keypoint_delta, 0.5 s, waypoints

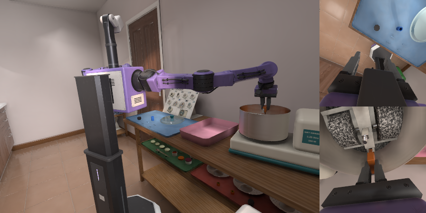R 563 232 855, 22 94 26, -76 0 65, 15. L -285 169 1477, 0 100 0, 84 0 -54, 72. Base. Camera 463, -2 22 98, 100 7 0

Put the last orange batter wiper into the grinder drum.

R502511499487501511510500492 L500500500 B500500500
